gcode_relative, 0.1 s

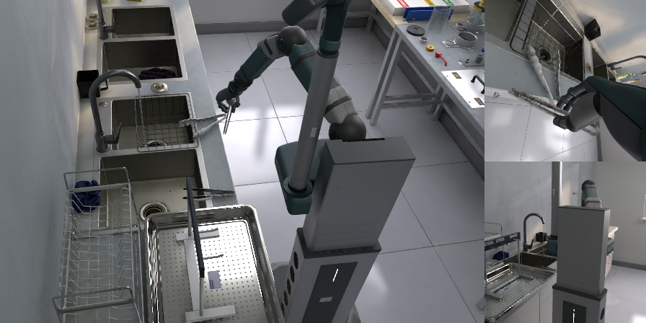R 597 290 106, 15 -30 -94, 55 81 -17, 17, tips 15 29 125, 25 59 126, 6 63 125. Base. Camera -956 545 1376, 69 -15 -71, -15 -99 7

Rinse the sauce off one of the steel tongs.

G91 G1 X9.5 Y-5.6 Z-0.1 A5.5 B-1.6 C-6.5 S1.7
